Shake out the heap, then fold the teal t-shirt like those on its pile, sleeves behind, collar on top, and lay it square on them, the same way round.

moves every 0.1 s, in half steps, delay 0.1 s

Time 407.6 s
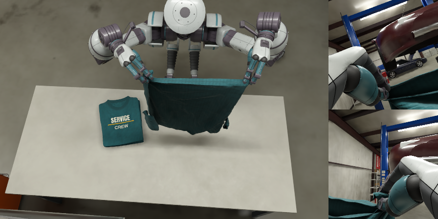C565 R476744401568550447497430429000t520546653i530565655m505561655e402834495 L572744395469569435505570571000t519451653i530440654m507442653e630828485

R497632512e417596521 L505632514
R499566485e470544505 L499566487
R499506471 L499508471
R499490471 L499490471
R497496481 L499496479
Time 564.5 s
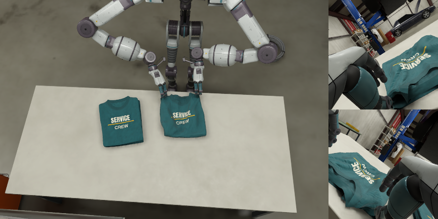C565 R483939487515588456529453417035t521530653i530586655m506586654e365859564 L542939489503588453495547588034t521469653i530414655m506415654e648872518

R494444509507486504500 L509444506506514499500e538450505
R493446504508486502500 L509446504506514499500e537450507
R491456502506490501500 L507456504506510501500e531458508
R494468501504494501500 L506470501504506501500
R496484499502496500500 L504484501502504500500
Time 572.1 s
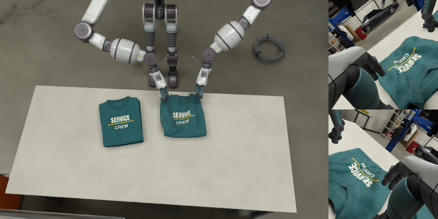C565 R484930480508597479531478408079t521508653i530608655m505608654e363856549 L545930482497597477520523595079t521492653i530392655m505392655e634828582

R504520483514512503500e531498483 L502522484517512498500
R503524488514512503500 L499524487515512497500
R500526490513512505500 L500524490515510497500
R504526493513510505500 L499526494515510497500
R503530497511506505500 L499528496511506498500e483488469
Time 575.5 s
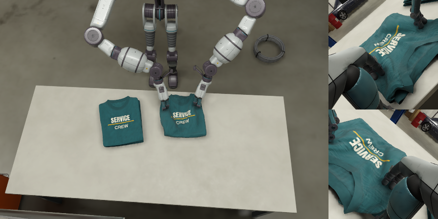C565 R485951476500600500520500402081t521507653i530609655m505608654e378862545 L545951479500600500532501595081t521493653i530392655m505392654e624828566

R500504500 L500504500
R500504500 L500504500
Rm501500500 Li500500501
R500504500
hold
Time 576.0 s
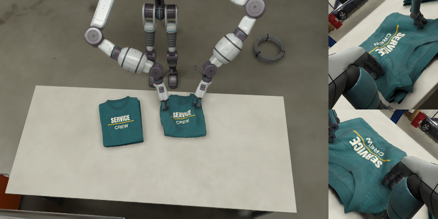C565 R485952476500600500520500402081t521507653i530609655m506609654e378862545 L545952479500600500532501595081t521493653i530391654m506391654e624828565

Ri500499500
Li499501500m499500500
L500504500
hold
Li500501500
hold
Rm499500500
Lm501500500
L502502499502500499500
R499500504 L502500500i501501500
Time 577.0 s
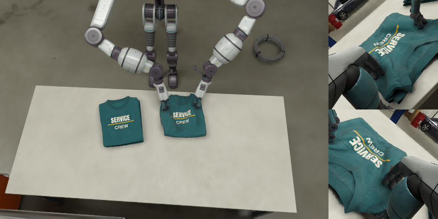C565 R485952476500600499520499402081t521507653i530609655m506609654e378863545 L545952479499600499532501595081t521493653i529392655m505391654e624829566

R499500506502498500500 L503500505502500499500
R499502512 L502502511
R500502516 L501502513
R501502523502500500500m501500501 L500502516
R502502525 L499502520
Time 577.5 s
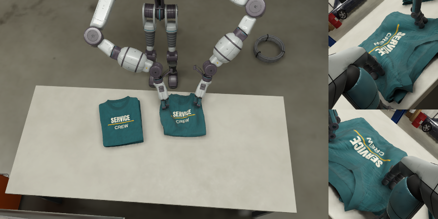C565 R485952478500600500520500402081t521507653i530609655m505609654e377863545 L546952480500600500532500595081t521493653i530391655m506391654e624828566

R502502527 L501502523
R502504527m500499500 L501504523
R501504529500500500500m500498500 L501504523500500500500i499501500m499500501
R501504529 L501504523
R499504529498500500500i500499500 L501504523498500500500
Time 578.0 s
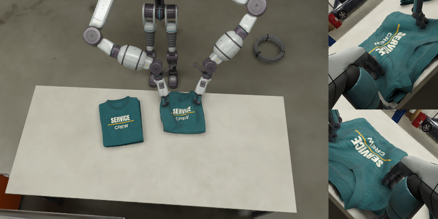C565 R485952485500600499520500402081t521507653i530609655m506610655e375864547 L546952486500600500532500595081t521493653i530391655m506391654e627829570

R500504527498500500500m500498499 L499504520498500501500m500501500
R500506527496500499500 L499506520495500503500
R500506525492500498500 L502506519491500502500
R500510527484500496500 L501510521485500504500i501501500m501502500
R500514527477500494500 L503512521475500508500m501502499
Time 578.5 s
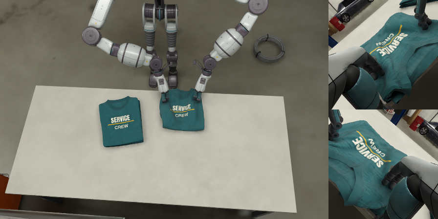C565 R485952491501600496520496402081t521507653i530608655m506608654e372868550 L546952490499600496531504595081t521493653i529391655m505391655e630832576

R500516527469500492500 L503514521470500511500
R500516525465500493500 L503514521467502510500
R501518523466500494500m500499501 L502514519467502510500
R499520520466500494500 L502514517467500510500
R500520518467500492500m500500501 L501516513469500511500
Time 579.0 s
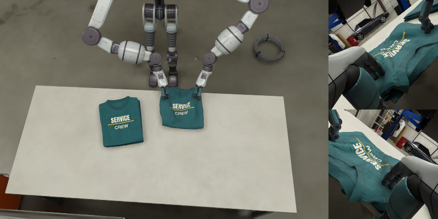C565 R485955496506595470519469407081t521507653i530608655m506608654e368879560 L546955495491595471531530590080t521493653i530392655m506392654e635844590

R500524518467500492500 L499520514469500511500m500499500
R502522517467500492500 L499520512466500512500i499500500
R502524517466500494500m500499499 L497520512466502512500
R503524515466500494500 L500520510466502512500
R503524513467500492500 L498520510466500512500
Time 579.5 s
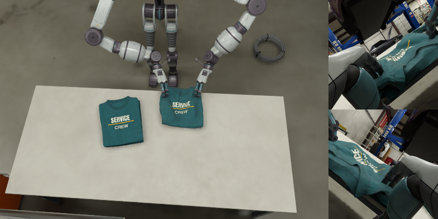C565 R485959499511584447517446418081t521507653i530609655m506609655e368891571 L546959496483584449527554580081t521493653i530392655m506391654e635855597

R503524513465500491500m500498500 L496520509466500512500i501500500
R503524513465500493500i500498500 L496520507467500510500
R502522511466500494500m500497500 L496520507467500510500
R502520509469498492500i500497500 L497520505467500510500
R502520507471498493500i500496500m500496500 L497518503469500509500
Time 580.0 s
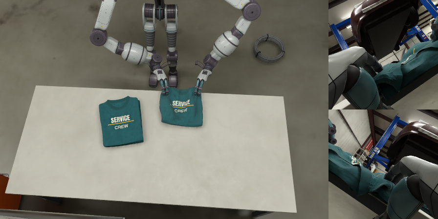C565 R486963501515564424513423438083t521507653i530610654m506610654e373901579 L545962498476564427520577561081t521493653i530391655m506391654e629867598

R503518505472500495500 L496516501473500508500
R503516503478500497500m500495500 L496512501480500507500
R503514503484500496500i500495500 L496510499484500506500
R502510500492500498500 Li499501500
Rm500494499
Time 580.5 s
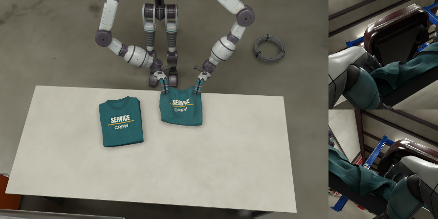C565 R487965501518542411509409459083t521507653i530610654m506611655e379907581 L544965498471543414514590540081t521493653i530391654m506391654e622878597

Rm500493499 Lm499500501
Ri500494501
Rm500493500
Ri500493501m501492500 Lm500501500
hold
Li501502501
Ri500493500m500492499
Rm500491499 Li501502500m501501499
hold
Ri500493500
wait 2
Ri500493500m500491499
hold
Li499501500m500501501
Ri500493500
Rm501491499
Lm499500500
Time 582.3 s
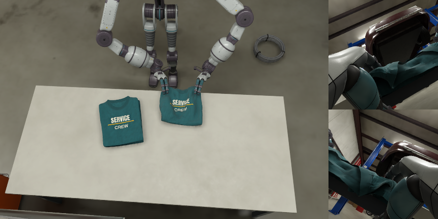C565 R487965501518541410508409460081t521507653i530609654m506609654e380907582 L544965498471542414513591539081t521493653i529392655m505391655e622879597

Rm501490500
hold
hold
R500508502 Li501501500
hold
Rm500491499
hold
Lm501500499
hold
hold
Ri500493501
Lm500501500
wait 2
Li499502501m500501501
hold
Lm499501501
Ri500494499 Li500501500
hold
Li500501499
Ri500494500m500491498 Lm500500499
hold
Li501501500
Rm500492499 Lm501500500
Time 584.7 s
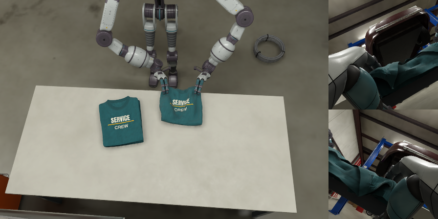C565 R487965501518540410508409460080t521507653i530608654m506608654e380907581 L544965498471542414513591539081t521493653i529392654m505392654e622879597

hold
Ri500494501
Rm500492500
Ri500494501
hold
hold
Li499500500
Ri500494500
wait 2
Lm499500500
hold
Rt500502500i500498500m500495500 Lt500499500i500502500m500501500
R502502500t500505500i500500499m500499500 L499496498498500500500t500496500i500506500m500505500
R502494499t500506500i500501500m500499500 L498490493t500492500
R503488495500500500500t500505500m500499500 L498488491498500501500t500496500i500506500m500505500
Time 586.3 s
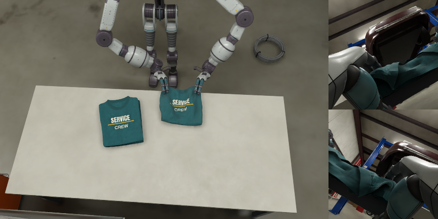C565 R487965501518541411509409460079t521510653i530610654m505610655e380907582 L544964498471541413513591539076t521491653i529394654m506394654e622879597

R504488493496500499500t500505500 L497490489496500501500t500496500i501506500m500505500
R506494491t500501500i500499500 L495494488496500501500t500497500m500505500
R505498489496500499500t500505500i500495500m500498500 L495498486496500501500
R503500488t500501500i500498500m500497500 L499500485498500501500t500497500i500503500m500501500
R500500490t500502500i500496500m500495500 L499502487t501490499i499507499m500503499
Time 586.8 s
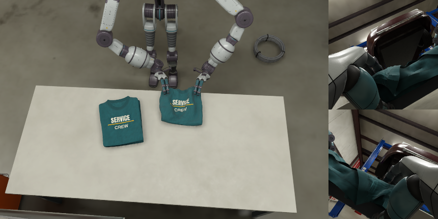C565 R488963499519538409508408463071t521516653i530607655m505608655e381907581 L543962494471538412512593536064t521485653i530401654m506401654e621880596

R499496496i500495500m500495500e502496492 L499496496t501485498i499510499m500505499
R500492502m500495500 L499492504t500490499
R500490510i500495500m500495500 L502488511t500496500m500504500
R500486516t500504500i500498500m500499500 L501486515t500499500i500502500m500504500
R502484519t501511499i500494499m500497499 L502482519t500499500m500503501
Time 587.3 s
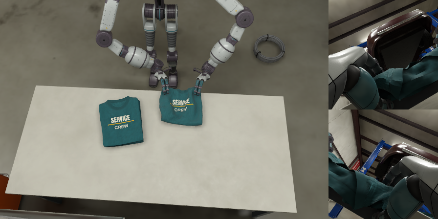C565 R488961499519538410508408463063t521517653i530601655m506600655e380906580 L543960494471538412512593536048t522477653i529410654m506406654e621879595

R502480519t501515498i500491499m500496499 L501478521i501500501
R502478517t501510499i500493499m500495499 L502476517t500497500
R501480515t499491501i500503501m500501501 L501480515t500501500i500496501m500498500
R502482511i500506501 L502482511t500506500i500492500m500494500
R501488506 L501488506t500508500i500491500m500493500
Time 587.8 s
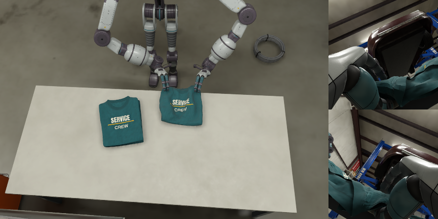C565 R488955503519538410508408462052t522524653i530596654m506598654e377906581 L543955498471538412512593536048t522476653i530408655m506407654e625875598

R500496502m500501500
L500502502
R500500500 L500500500m500499500
hold
hold
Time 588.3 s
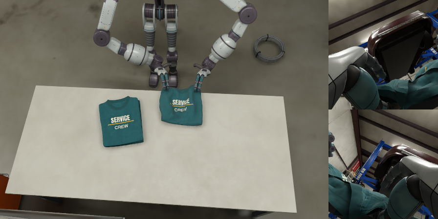C565 R488954503519538410508408463061t521517653i530599655m506599655e376905581 L543953499471538412512593536062t522484653i530401655m506401654e626874599

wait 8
R500502502t500503500i500497500m500497500 L500502502t500497500i500502500m500503500
R500502502498500500500t500506500i500495500m500495500 L501502504t500494500i500505500m500505500
R500502502i500495500m500495500 Lm500505500
R500500502t500505500i500495500m500495500 L501502502t499496500i500505500m500505500
R500500502t500504500i500494500m500495500 Lt499496500i500505500m500505500
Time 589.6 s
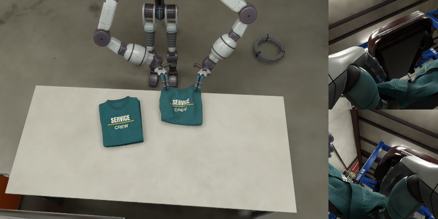C565 R488954504519537409508407463051t521522653i530594655m506594655e376905581 L543954499471538412512593536053t522479653i530405655m506406654e626874599

Rt500504500i500495500m500495500 L500502502i500505500m500505500
R500500502t500504500i500494500m500495500 L500502502t500496500i500505500m500505500
Rt500504500i500494500m500495500 Lt500496500i500505500m500505500
R500502502t500504500i500494500m500495500 L501504502t500496500i500505500m500505500
R500504502t500505500i500494500m500495500 L501506502t500496500i500505500m500505500
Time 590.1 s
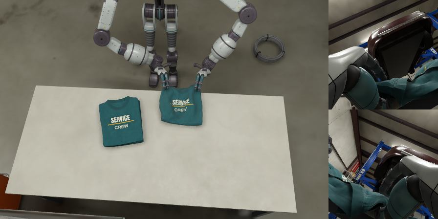C565 R488954504519537409508407463037t521528653i530585655m506587655e376906582 L543954500471538412512593536040t521474653i530413655m506414654e626874599

R499506504t500505500i500494500m500495500 L501508502t500496500i500505500m500505500
R499508504t500505500i500494500m500495500 L500506502t500496500i500505500m500505500
R500508502t500505500i500494500m500495500 L501506502t500496500i500505500m500505500
R500506502t500505500i500494500m500495500 L501506502t500495500i500505500m500505500
R500506502t500505500i500494500m500494500 L501506502t500495500i500505500m500505500
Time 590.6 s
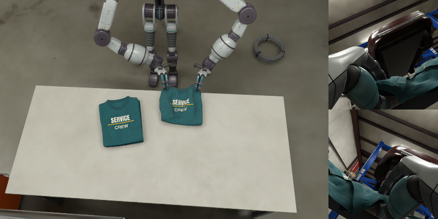C565 R488956505519537409508407463024t521534654i530577655m506580655e377906582 L544956500471538412512593536028t521469653i530420655m506421655e625875599

R499506504t500506500i500494500m500494500 L500506502t500495500i500505500m500505500
R499508504t500506500i500493500m500494500 L500508502t500495500i500505500m500505500
R500506502t500506500i500493500m500494500 L500506502t500495500i500506500m500505500
Rt500506499i500492499m500494499 L501504502t500495500i500506500m500506500
Rt500507499i500491498m500492498 Lt500495500i500507500m500506500
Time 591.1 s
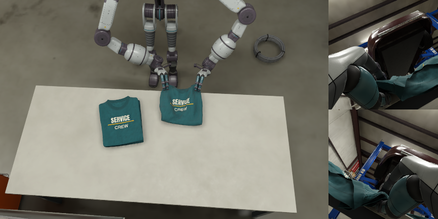C565 R488957505519537409508407464009t521541654i530569656m505572656e377907583 L544957501471538412512593535013t522461653i530428655m506429655e625876599

Rt500508499i500495498m500497498 Lt500494500i500508499m500506499
Rt501511497i500490496m501494497 Lt500493500i500509499m500507499
Rt502520493i499484494m501491496 Lt500497499i500504498m500508498
R500504500t503526490i499479492m501488495 Lt500491498i499510497m501505498
Lt501480494i499516494m501508496
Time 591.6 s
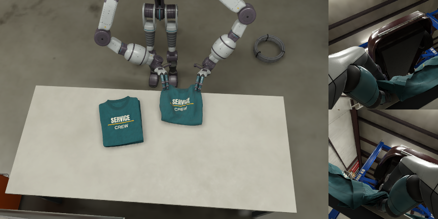C565 R488957506519537409508407464004t522545653i530567656m506571656e377907583 L544957501471537412512593535008t522460654i530431656m505433656e625876599

Lt502472491i499521493m501511495
Lt502472490i499522491m501512494
hold
L499504498502500500500t502473490
hold
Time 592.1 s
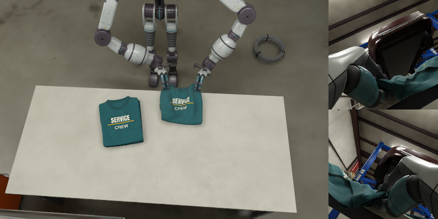C565 R488957506519537409508407464002t522545653i534564655m506571656e377907583 L544957501471537412512593535003t522457654i533433656m506433656e625876599

hold
hold
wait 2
R499492498504500499500 L501492496502500499500
R499478496506500499500 L501478496504500499500
R499460496508500500500e480482491 L501460494508500500500i496520492
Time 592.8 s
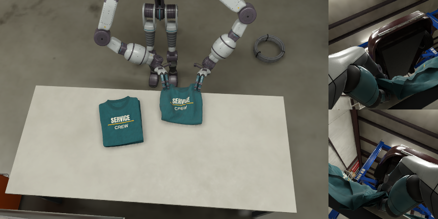C565 R488956506519538409507408463001t521545653i534564655m506570655e377907583 L544956501471538412512593536003t522456654i533433656m506433656e625876600

R501448496508500500500e476476488 L501448496510500500500
R499442496511500498500e474474489 L501440496511500498500
R499444496511500498500e473478491 L501444496511500498500i499521492
R498444489511500498500e476478488 L501446488511500498500
R498446483510500500500e479476487 L500448484510502500500
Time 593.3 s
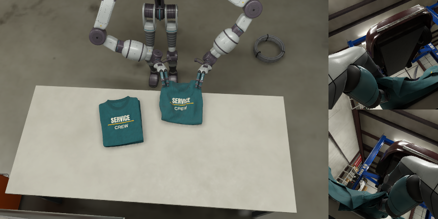C565 R488943505519545413507411455000t521545653i534563655m506568655e370901581 L544943500471546416512589544003t522457654i531433656m506434656e632865602

R497446477511500498500e481472483 L497446479510502500500
R498450475511500498500 L498448475511500498500
R497452470511500498500 L499452471513500499500
R497452468510500500500 L499454469510500500500
R498452467510500500500e487470476 L498454467510500500500
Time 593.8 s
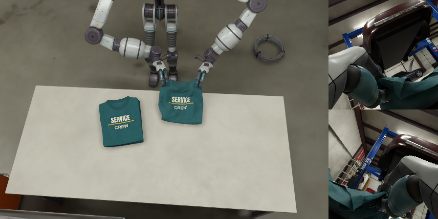C565 R487930499519553418506416447000t521545653i534563655m506568655e365895577 L544930494471554421513584553003t522457654i532434656m506434656e637855603

R496456464511500498500e490468475 L498456465511500498500
R497456462511500498500e490468475 L499456463511500498500
R496458464510500500500 L498458465511500498500
R496456464510500500500 L496458464510500500500
R494456464511500498500 L496456464510500500500
